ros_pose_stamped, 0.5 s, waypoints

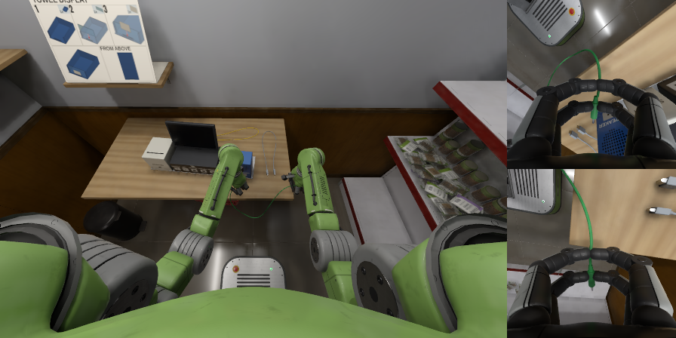R 480 -206 61, 7 2 -100, 98 20 7, 0, tips 19 -7 131, 18 5 130, -18 9 129, -18 -11 129. L 449 78 92, 0 0 -100, 63 77 0, 0, tips 19 11 129, 18 1 129, -18 -4 131, -18 15 131. Base. Camera 103 -1 813, 53 0 -85, 0 -100 0
right_pose: {position: {x: 0.4799, y: -0.2058, z: 0.0607}, orientation: {x: 0.631, y: 0.775, z: 0.028, w: 0.022}}
right_gripper: {position: 0.0000}
right_thumb: {thumb_x: 0.0188, thumb_y: -0.0071, thumb_z: 0.1306}
right_index: {index_x: 0.0184, index_y: 0.0053, index_z: 0.1304}
right_middle: {middle_x: -0.0184, middle_y: 0.0088, middle_z: 0.1295}
right_ring: {ring_x: -0.0184, ring_y: -0.0109, ring_z: 0.1294}
left_pose: {position: {x: 0.4488, y: 0.0781, z: 0.0919}, orientation: {x: -0.337, y: -0.942, z: 0.002, w: 0.001}}
left_gripper: {position: 0.0000}
left_thumb: {thumb_x: 0.0192, thumb_y: 0.0109, thumb_z: 0.1287}
left_index: {index_x: 0.0184, index_y: 0.0012, index_z: 0.1289}
left_middle: {middle_x: -0.0184, middle_y: -0.0038, middle_z: 0.1310}
left_ring: {ring_x: -0.0184, ring_y: 0.0155, ring_z: 0.1309}
base: {forward: 0.0000, left: 0.0000, turn_left: 0.000}

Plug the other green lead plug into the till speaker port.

right_pose: {position: {x: 0.4711, y: -0.0940, z: 0.0701}, orientation: {x: 0.407, y: 0.901, z: 0.136, w: 0.061}}
right_thumb: {thumb_x: 0.0184, thumb_y: 0.0094, thumb_z: 0.1171}
right_index: {index_x: 0.0184, index_y: -0.0196, index_z: 0.1092}
right_middle: {middle_x: -0.0184, middle_y: -0.0150, middle_z: 0.1116}
right_ring: {ring_x: -0.0184, ring_y: 0.0135, ring_z: 0.1115}
left_pose: {position: {x: 0.4628, y: 0.2179, z: 0.0908}, orientation: {x: -0.132, y: -0.991, z: -0.001, w: 0.003}}
left_thumb: {thumb_x: 0.0184, thumb_y: 0.0143, thumb_z: 0.1298}
left_index: {index_x: 0.0184, index_y: -0.0003, index_z: 0.1289}
left_middle: {middle_x: -0.0184, middle_y: 0.0026, middle_z: 0.1290}
left_ring: {ring_x: -0.0184, ring_y: 0.0086, ring_z: 0.1292}
base: {forward: -0.0001, left: 0.0000, turn_left: 0.000}
